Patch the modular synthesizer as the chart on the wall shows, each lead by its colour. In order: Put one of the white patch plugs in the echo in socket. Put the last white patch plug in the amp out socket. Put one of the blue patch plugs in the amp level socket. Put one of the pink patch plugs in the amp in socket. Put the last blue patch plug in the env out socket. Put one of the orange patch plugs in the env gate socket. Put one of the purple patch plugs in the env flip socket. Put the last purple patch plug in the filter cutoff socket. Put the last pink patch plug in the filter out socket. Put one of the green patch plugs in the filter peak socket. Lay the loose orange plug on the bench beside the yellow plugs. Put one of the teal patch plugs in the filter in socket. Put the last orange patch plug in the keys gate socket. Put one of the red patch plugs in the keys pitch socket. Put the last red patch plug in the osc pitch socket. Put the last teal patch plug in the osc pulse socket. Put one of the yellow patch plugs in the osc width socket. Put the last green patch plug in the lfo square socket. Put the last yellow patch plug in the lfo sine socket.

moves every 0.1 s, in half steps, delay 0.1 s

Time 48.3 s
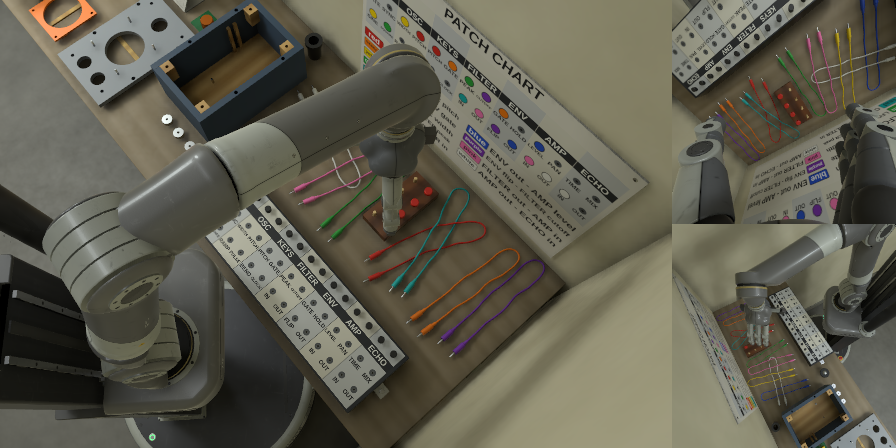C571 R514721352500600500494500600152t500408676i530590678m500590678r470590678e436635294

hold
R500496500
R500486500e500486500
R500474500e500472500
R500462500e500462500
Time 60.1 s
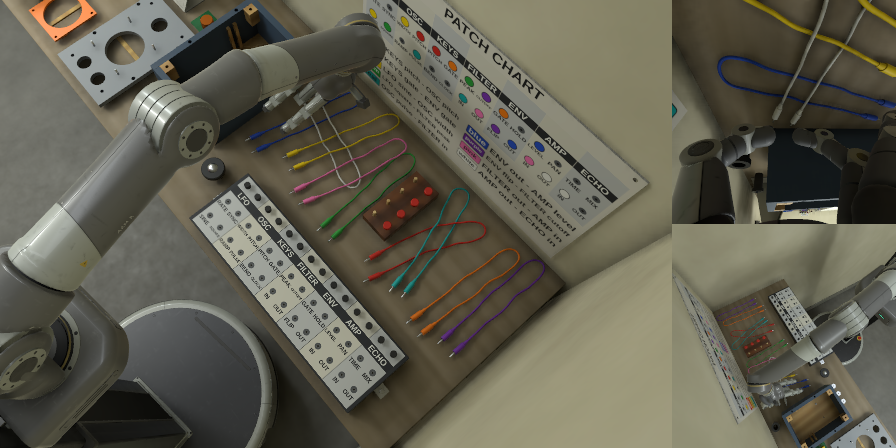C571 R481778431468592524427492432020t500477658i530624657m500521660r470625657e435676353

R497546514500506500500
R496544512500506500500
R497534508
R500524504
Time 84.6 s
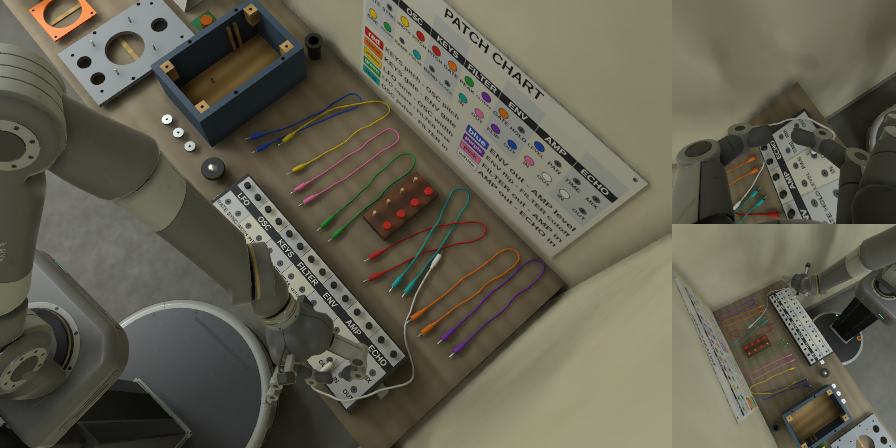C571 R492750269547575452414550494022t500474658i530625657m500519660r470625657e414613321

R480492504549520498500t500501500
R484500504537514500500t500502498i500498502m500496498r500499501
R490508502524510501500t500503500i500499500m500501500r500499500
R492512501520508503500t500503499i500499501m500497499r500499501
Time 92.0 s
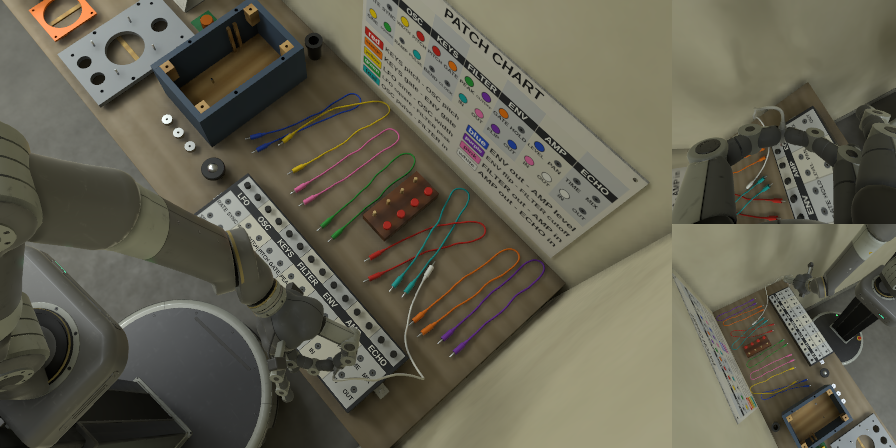C571 R492745274555566449417551477003t500484658i530601673m500510661r470602673e419608302

R501534502448482510500t500517488i500498501m500475482
R500530500448482510500i500498501m500474482r500498501
R500528500449482512500
R502528499449482512500t500518487i500498501m500473481r500498501
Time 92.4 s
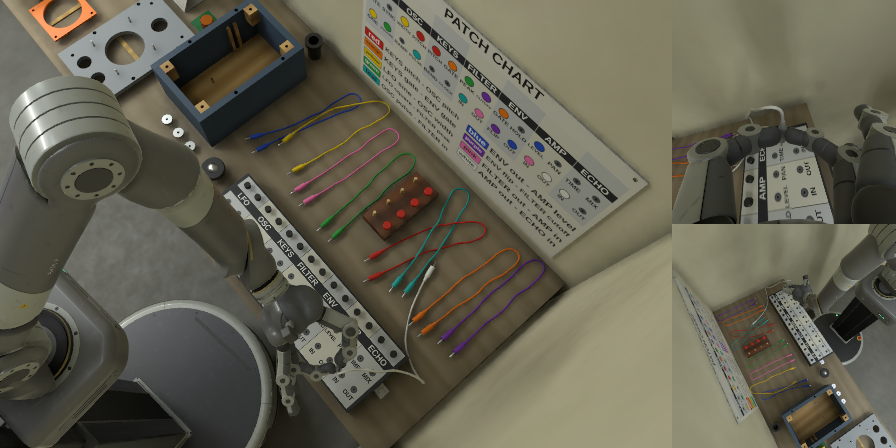C571 R492753274559547434419527448003t500484658i530599674m500510661r470599674e431624321

R503534497459486510500i500497501m500472480r500498501
R503544497473492507500
R504544494486496503500t500519486i500498501r500498501
R506538493t500517488i500498501m500475483r500497501
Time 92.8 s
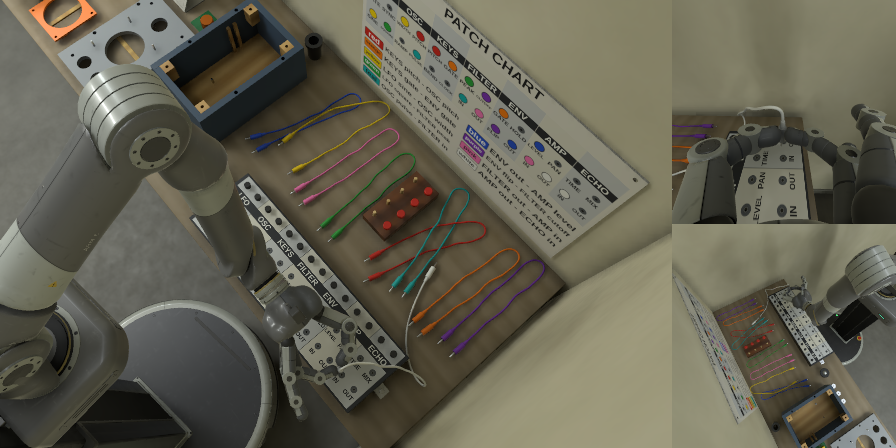C571 R493761274563530428424503435003t500484658i530596675m500510661r470597675e436643336

R502524495500500500500t500514490i500497501m500479486r500497502
R501510497t500511492i500496502m500484490r500495502
Rt500510493i500498501m500487492r500497501
Ri500500501r500499500
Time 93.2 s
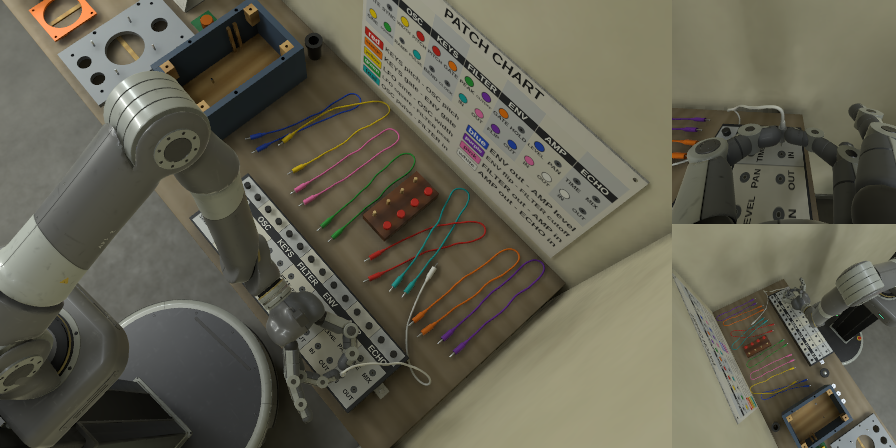C571 R494766273563528428425501434003t500484658i530593677m500510661r470593677e439650339

Ri500502500r500502499
R497508503497500499500
R494520507495498498500
R496524506495498498500
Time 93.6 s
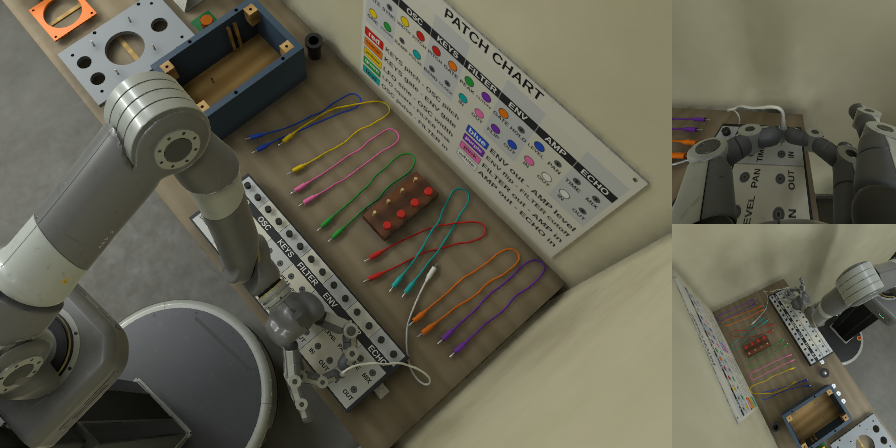C571 R493767273563528428425501434003t500484658i530594677m500510661r470593677e439651339

R498518501
R501514497e510514498
R503512497i500501499r500501500
R503510497
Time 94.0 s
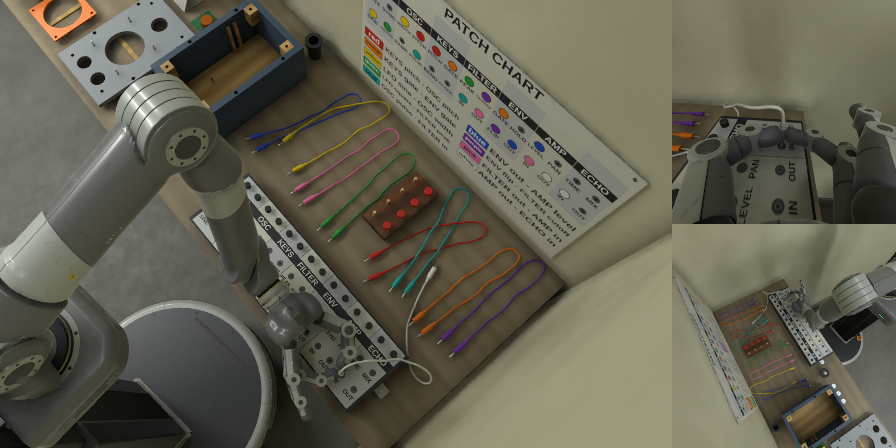C571 R493771273564525428425500434003t500484658i530594677m500510661r470593677e440657342

Ri500500499r500501500
R500504500
R500504500503500501500t500512492m500483489
R500504500503500503500t500513491i500501500m500481487
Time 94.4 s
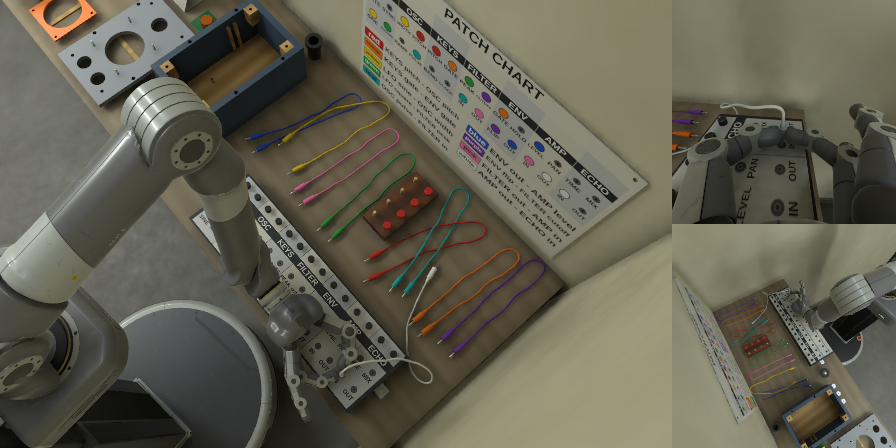C571 R493772273564526428425500434003t500484658i530594676m500511661r470595676e441658342

R500504500504500505500t500515490m500478485
R500506500506500504500t500517489m500475483
R500504500506500504500t500515490i500499501m500477485r500499500
R499504503t500517488i500499500m500475482
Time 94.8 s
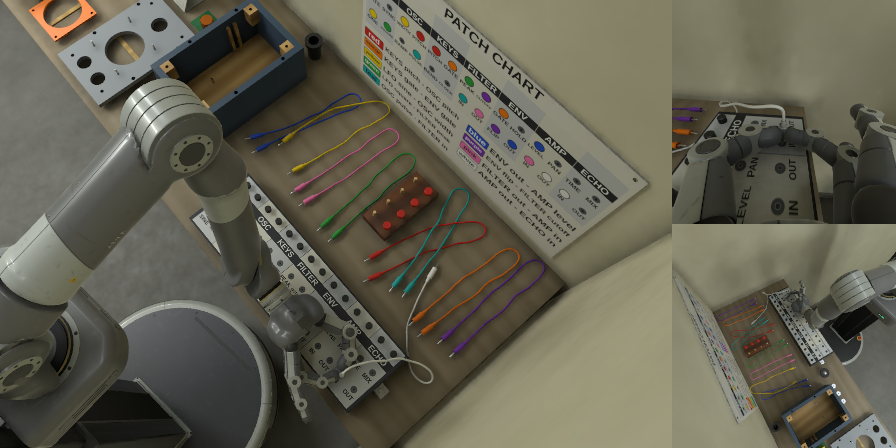C571 R493773273563529428425500434003t500485658i530595676m500511661r470595676e441656340

R500506500503500503500t500518487m500473480
Rm500472480r500501500
hold
hold
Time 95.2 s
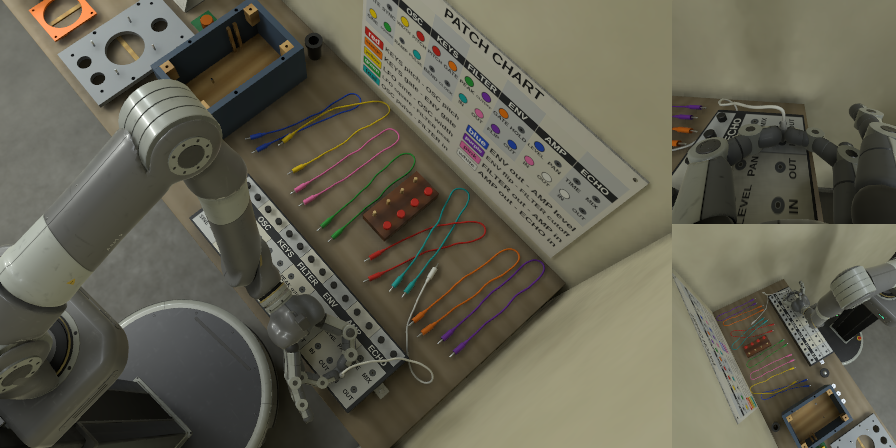C571 R493774273563532429425500434003t500485658i530594676m500511661r470594676e442654339

R500500500
hold
hold
hold
Rt500514490m500478486
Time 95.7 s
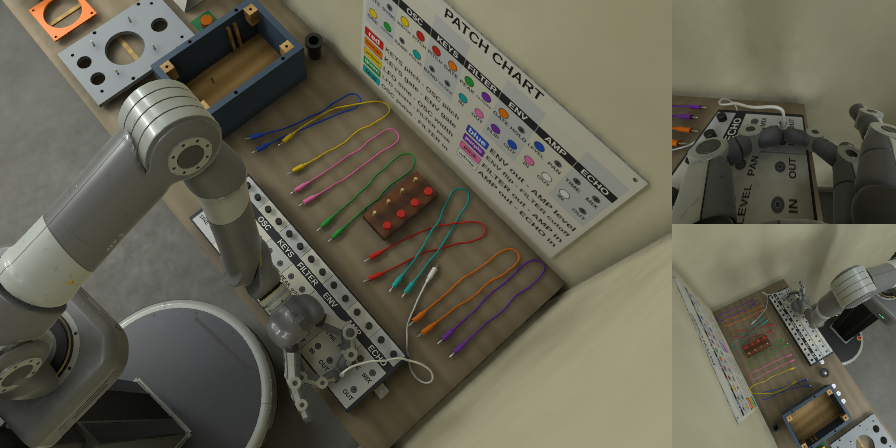C571 R493774273563532429425500434003t500485658i530594676m500511661r470595677e442654338

Rt500505497m500492496
Rt500499500m500501500
Rt500498500m500502500
Rt500496500m500504500
Rt500495500i500502499m500506500r500502499
Rt500498500i500515493r500516492
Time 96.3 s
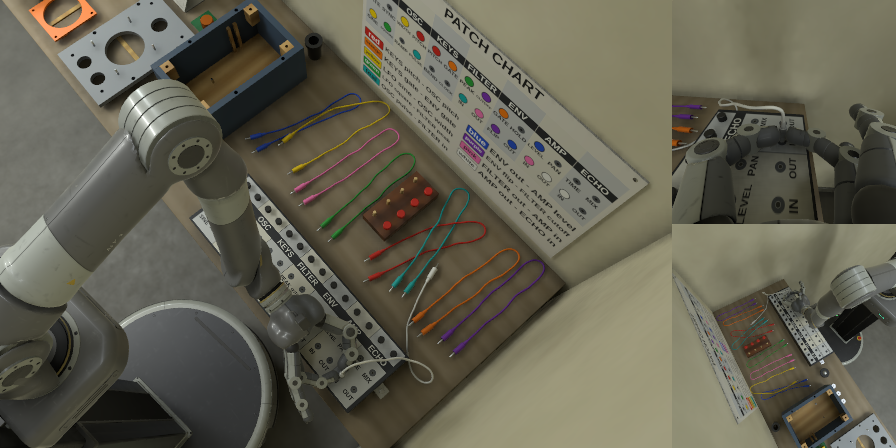C571 R493774273563532429425500434008t500482658i530594676m500513661r470595676e442654338

Ri500517491m500503499r500520488
R502500499i500519488m500501499r500520487
R503494497i500515489r500515489
R506488493502502499500i500513491r500510492
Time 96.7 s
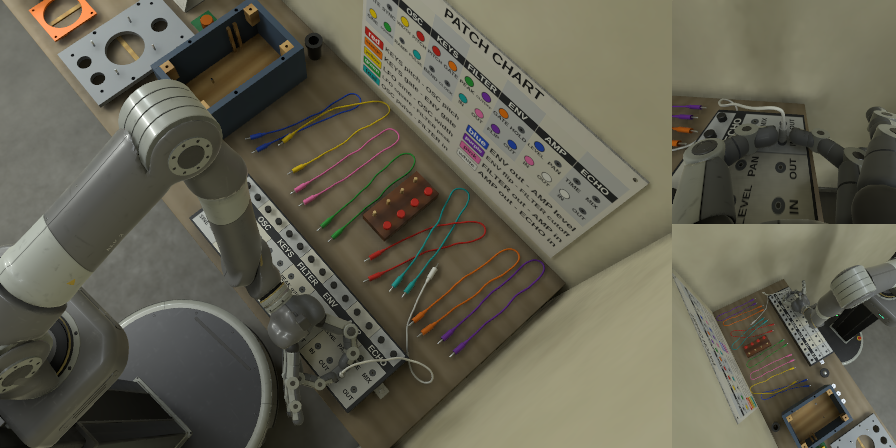C571 R493773273563532429425500434013t500481658i530614666m500517660r470617664e442654338

R508486493i500508494
R508484493501500497500r500503497
Ri500502499r500503497
R502496499r500503497
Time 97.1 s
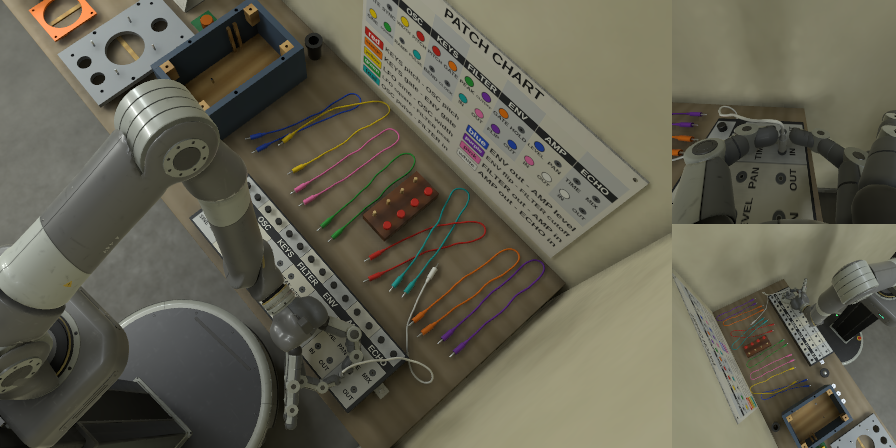C571 R495770271563533429425502434013t500481658i530624657m500517660r470622660e442651337

Rr500504496
Ri500501499
Rt500505500m500496500r500503497
Rm500495500
Rt500505500m500495500
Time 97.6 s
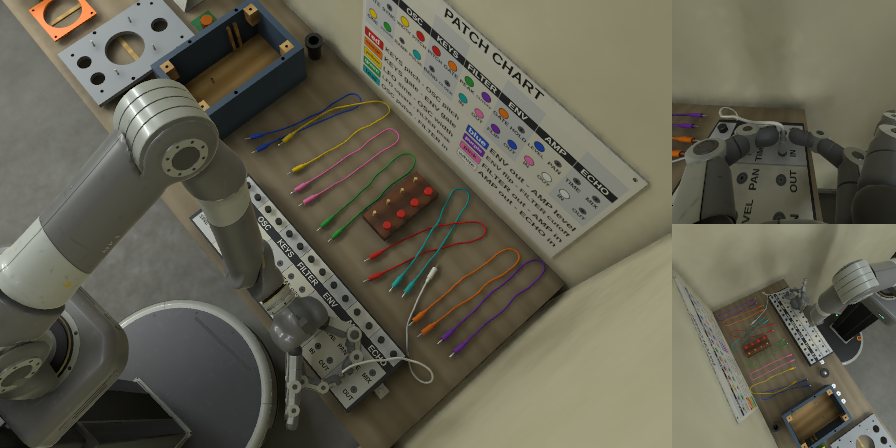C571 R495770271563532429425502434009t500483658i530623658m500515660r470621660e441651337

Rt500504500m500495500
Rt500499500m500498500
Rt500506496i500499500m500489494r500502498
Rt500513491i500496503m500478486r500499501
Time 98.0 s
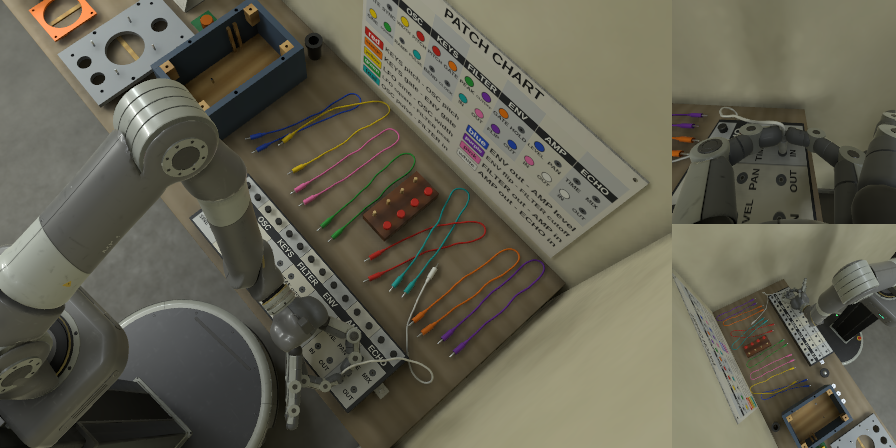C571 R495770271563532429425502434003t500485659i530623658m500512661r470621661e441651337

Rt500519487i500493506m500472479r500495504
Rt500518488i500494505m500473480r500493505
R500504500t500517489i500495504r500492506
R500508500i500495503m500473481r500492505
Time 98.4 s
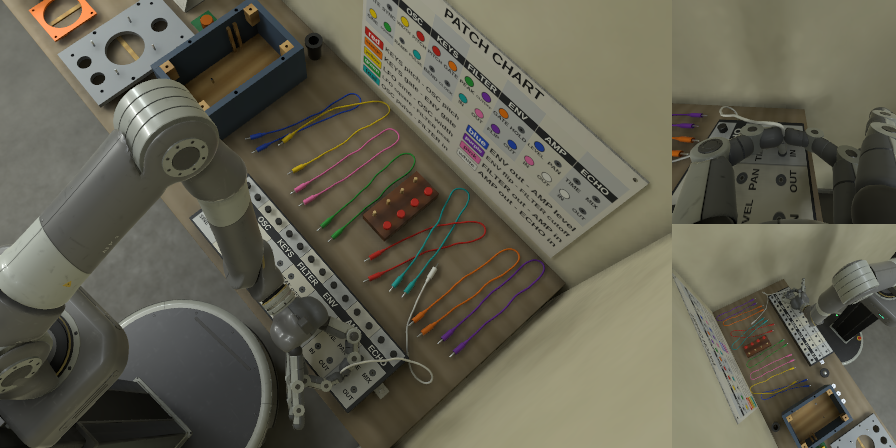C571 R495770271563532429425502434000t500487657i530614666m500510659r470614666e441651337

R500512500i500496503r500492505
R500516500i500498501r500494504
R500518500r500493504
R500516500
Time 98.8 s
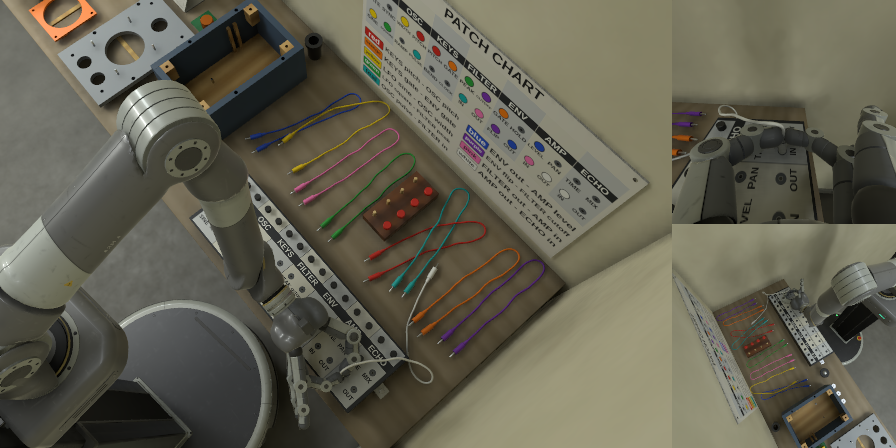C571 R495772271563532429425502434000t500487657i530606672m500510659r470605672e442653337

R498518501
R498520501i500504497r500497501
R498520501
Rr500497501
R498512501r500496502
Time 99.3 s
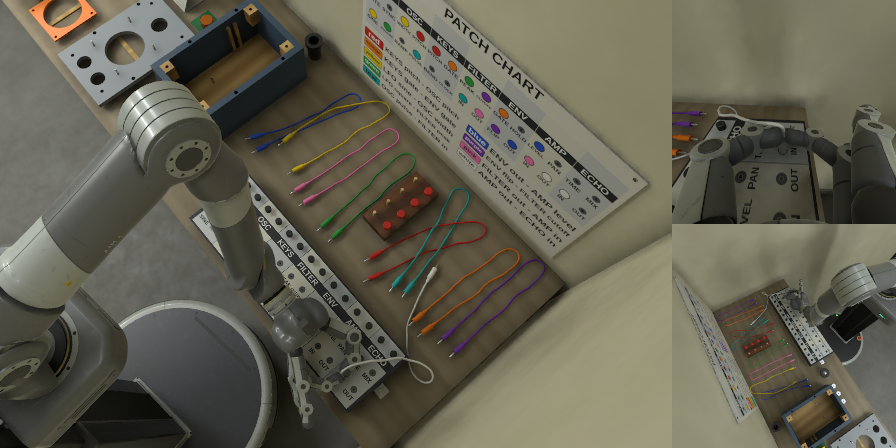C571 R495772271563532429425502434000t500487656i530602674m500510659r470599675e442653337

R498504501
hold
R498506501
hold
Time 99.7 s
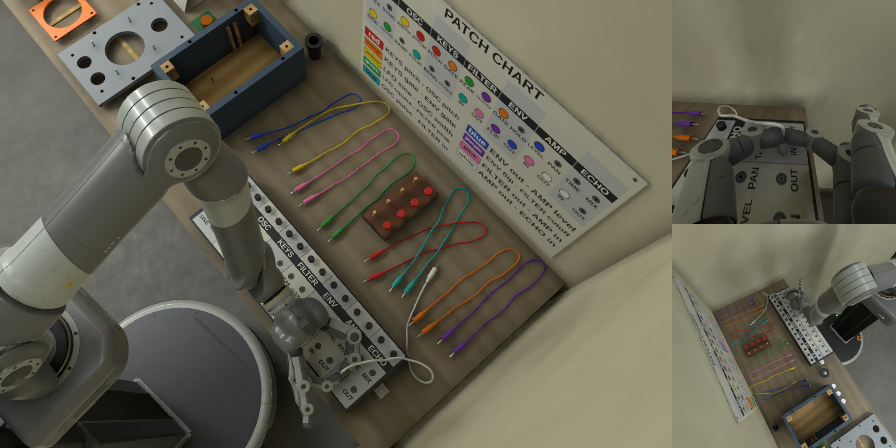C571 R495772271563533429425502434000t500487657i530602674m500510659r470595676e442653337

hold
R500500500
hold
hold
hold
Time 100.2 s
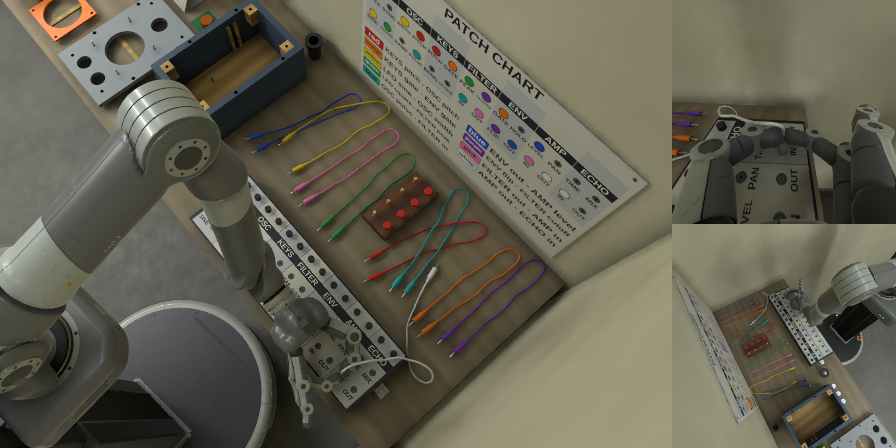C571 R495772271563533429425502434000t500487657i530602674m500510659r470595677e442653337

R500500500
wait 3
Rt500516490i500507496m500474482r500500499
Rt500509494i500509494m500484489r500509495
Rt500496500i500516489m500501498r500522487
Rt500488503i500520484m500513501r500522487
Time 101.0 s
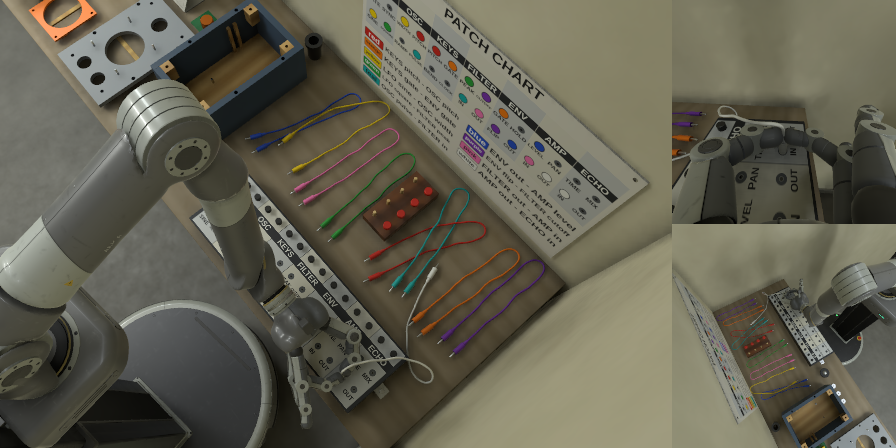C571 R495772271563532429425502434000t500487657i530605672m500510659r470597675e442653337

Rt500487503m500514501r500516489
Rt500489501m500512502r500511491
Rt500495499i500509492m500505500
Rt500499499m500501500
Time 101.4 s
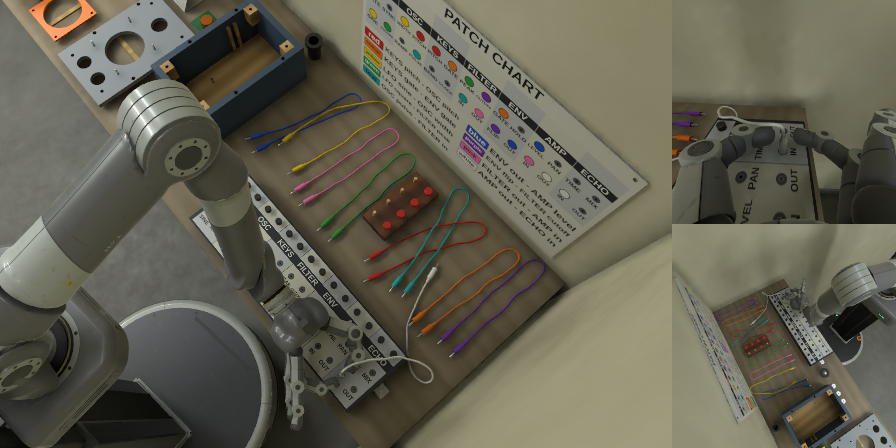C571 R495772271563532429425502434024t500475659i530619662m500523660r470620661e442653337

Ri500505496
Rr500501499
R497498503
R486494514
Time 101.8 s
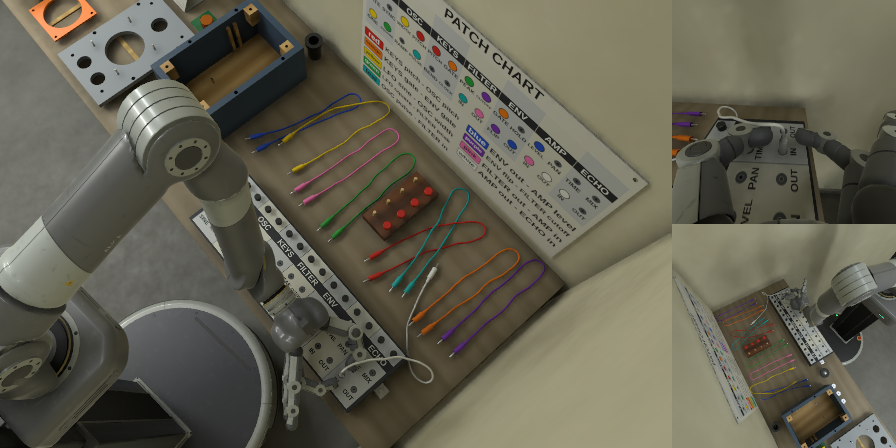C571 R495772271563532429425502434027t500474658i530625657m500524660r470624657e442653337

R476484527
R475462534
R481440538e462434491
R496418538504502500500
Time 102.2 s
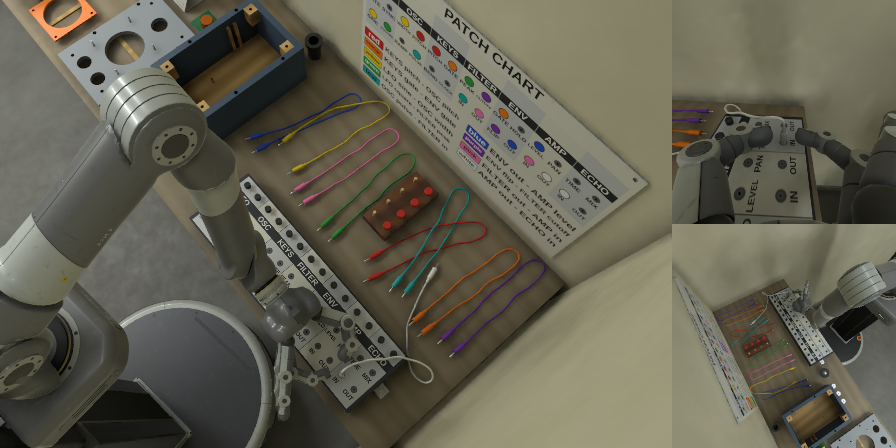C571 R491767276563532429425502434026t500474658i530625657m500524660r470624657e437648339

R511410539514502497500
R519424536533504491500
R519442531549504489500
R521450530556502489500
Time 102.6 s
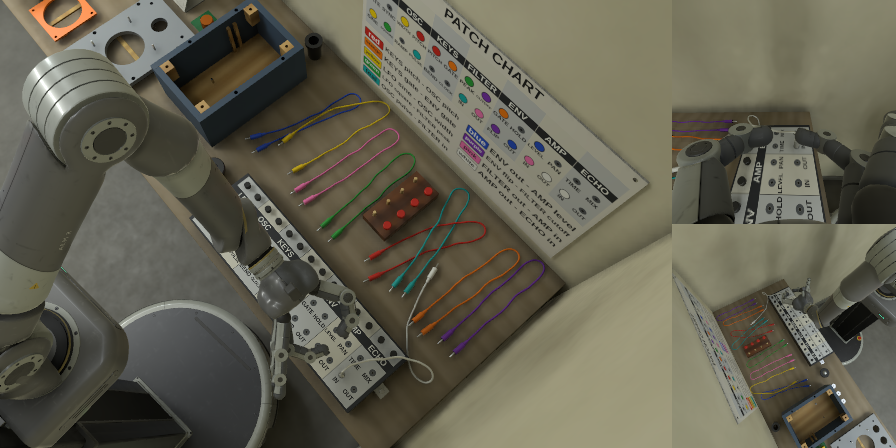C571 R492750285563540433424513436026t500474658i530625657m500524660r470625657e426626329

R522452532558502488500
R523450536558502488500
R526448539556500490500
R529446540557500492500
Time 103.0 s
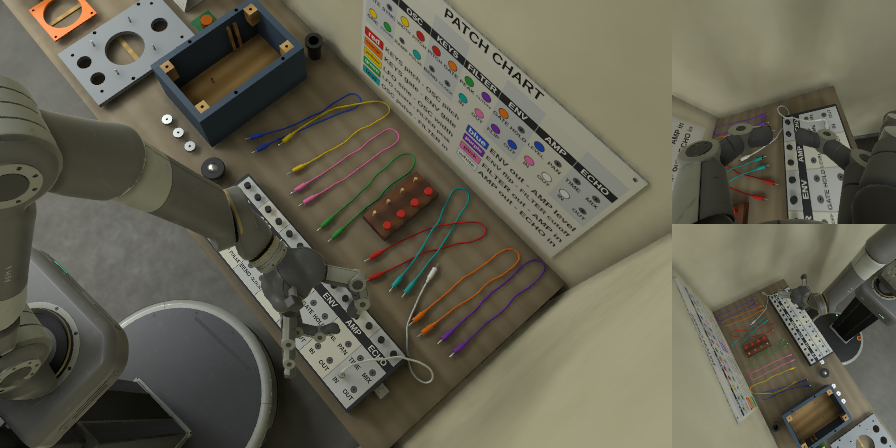C571 R497739293566559454426545451026t500474658i530625657m500524660r470625657e414608310

R535448544558498494500
R550468555558496500500
R562498557558496509500
R567538544552498522500
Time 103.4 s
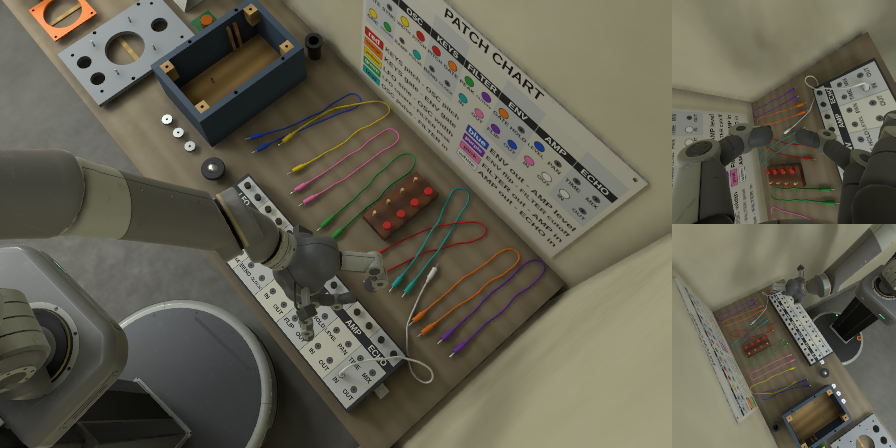C571 R505729304569570483428565476026t500474658i530625657m500524660r470625657e404600295

R566570530548498533500
R559578519540498536500
R553574515536500535500
R549574521532498537500
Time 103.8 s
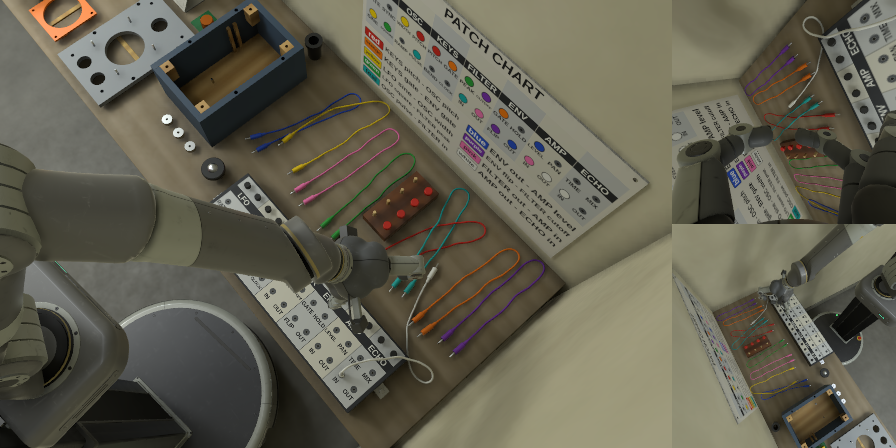C571 R519742312552585511415553497026t500474658i530625657m500524660r470625657e420607296

R552578516529498540500
R555580513524498540500
R552578512519498538500
R546576514517498536500
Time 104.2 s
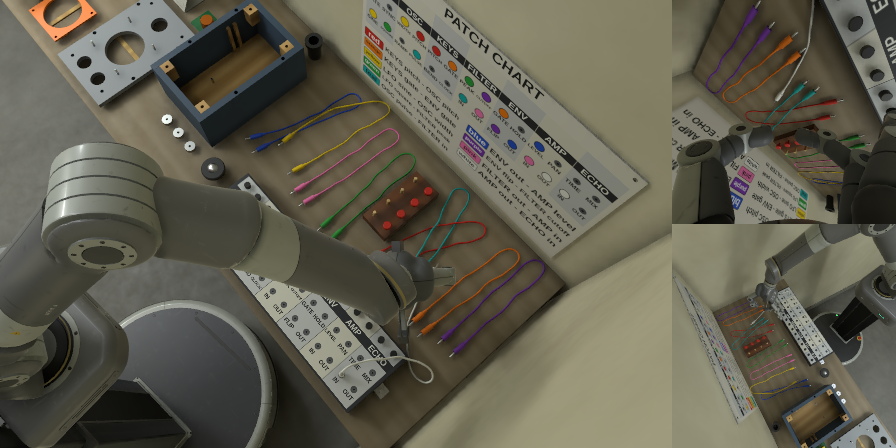C571 R529758317525592530403525506026t500474658i530625657m500524660r470625657e442625302

R545572516513498533500
R543568515507498529500
R536558514503498525500
R518532508503500512500
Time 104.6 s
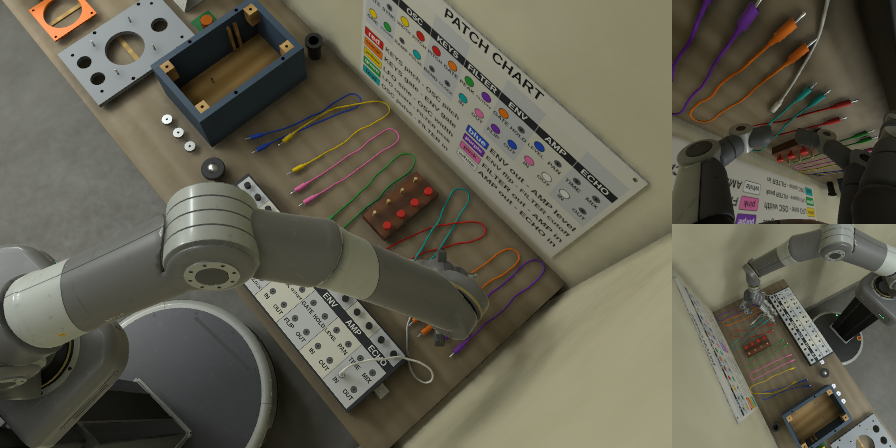C571 R539774320500592538400498505026t500474658i530625657m500524660r470625657e460651302

R505508502
hold
R498498501500500500500
hold
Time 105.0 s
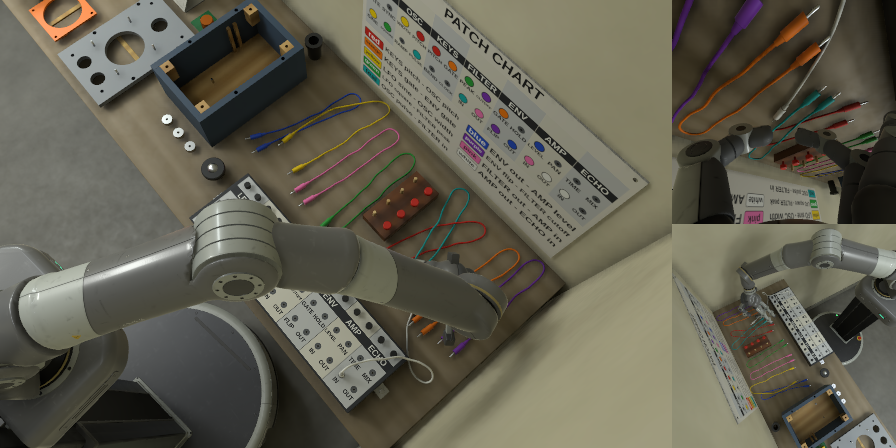C571 R541778321495592539400492505026t500474658i530625657m500524660r470625657e464659301

hold
R500516506499498498500
R503534512501496497500
R502544516502496499500
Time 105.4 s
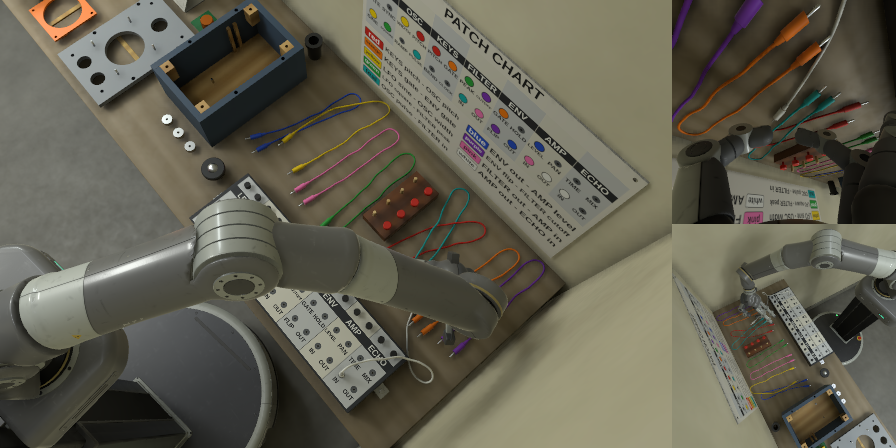C571 R541779322494592539400492504026t500474658i530625657m500524660r470625657e464660301

R501542514500496500500
R500534511
R500524504
R501516502
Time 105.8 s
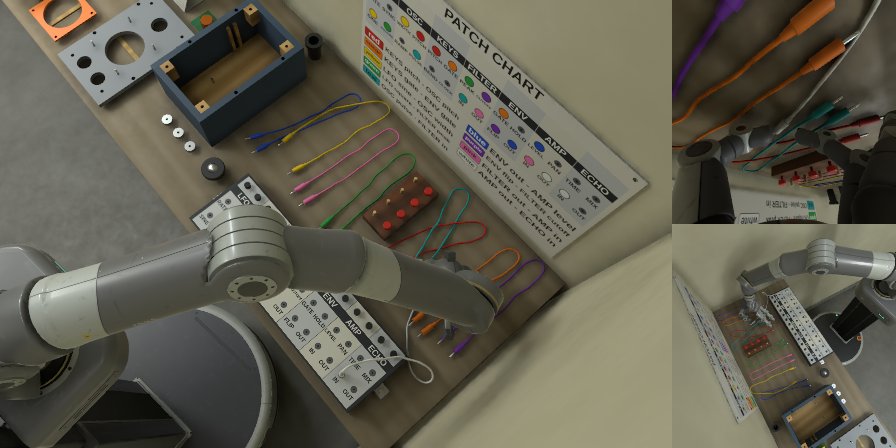C571 R542788325493592539400492501026t500474658i530625657m500524660r470625657e466668302

R500512500
hold
hold
Rt500503501m500496500
